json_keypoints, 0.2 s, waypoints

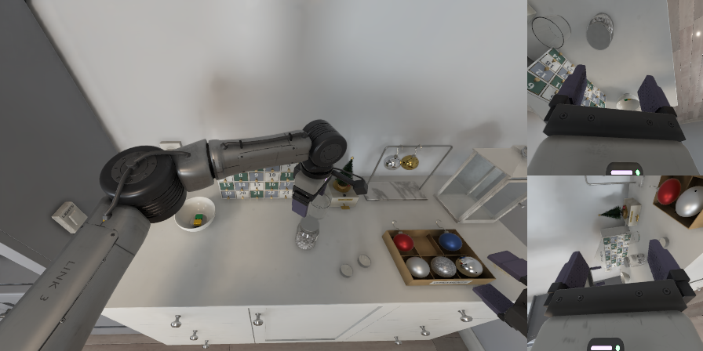R 518 -382 1102, 89 37 -28, -19 -26 -95, 94. L 599 3 1125, 0 0 -100, -92 40 0, 82. Base. Camera 240 23 1524, 70 20 -68, 28 -96 0
{"right": {"points": [411.8, -425.8, 1135.0, 528.9, -366.5, 1155.7, 507.7, -396.7, 1047.8]}, "left": {"points": [599.0, 3.5, 1245.2, 551.9, 23.5, 1125.3, 645.4, -17.2, 1125.1]}, "base": [0.0, 0.0, 0.000]}

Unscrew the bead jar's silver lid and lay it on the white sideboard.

{"right": {"points": [424.6, -373.2, 1088.6, 529.8, -299.5, 1122.5, 536.7, -350.9, 1021.0]}, "left": {"points": [604.4, -0.6, 1220.2, 564.6, 31.1, 1100.2, 645.0, -31.7, 1100.3]}, "base": [0.5, 0.1, -0.001]}
